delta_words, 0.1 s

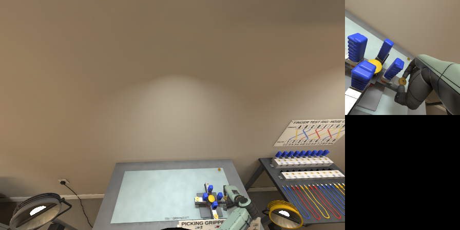R 364 962 341, 0 100 0, 9 0 100, 12, tips 23 34 129, 23 77 131, 8 54 84, -14 50 75. Base. Camera 1071, 0 60 80, 100 0 0

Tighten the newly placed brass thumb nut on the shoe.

R right 0 tipaway 0 open 2t493499500i506501500m500500499r500500500 B500500500
